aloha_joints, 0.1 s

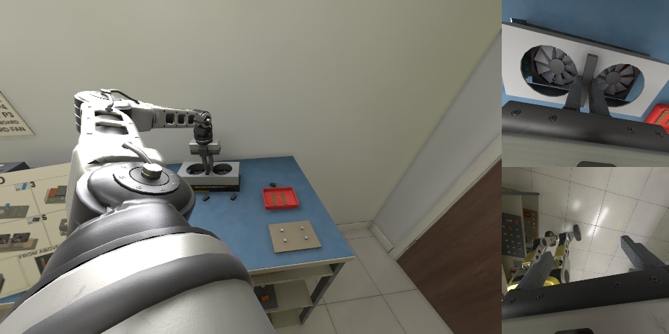R joints 50 87 -20 128 -72 114 -137, 280 -356 1143, 0 0 -100, 0 -100 0, 110. L joints 59 101 -82 75 -79 71 30, 252 663 945, 0 0 -100, 84 -53 0, 13. Torso joints 471. Base. Head 57 36. Camera 87 74 1361, 44 68 -58, 84 -54 0
[1.033, 1.758, -1.423, 1.302, -1.372, 1.232, 0.524, 0.12, 0.871, 1.527, -0.345, 2.227, -1.254, 1.998, -2.390, 1.00, 0.471, 0.000, 0.000, 0.000, 1.000, 0.620]

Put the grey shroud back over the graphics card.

[1.009, 1.734, -1.462, 1.286, -1.353, 1.171, 0.519, 0.00, 0.870, 1.530, -0.346, 2.227, -1.253, 1.996, -2.392, 1.00, 0.471, 0.000, 0.000, 0.000, 0.997, 0.620]
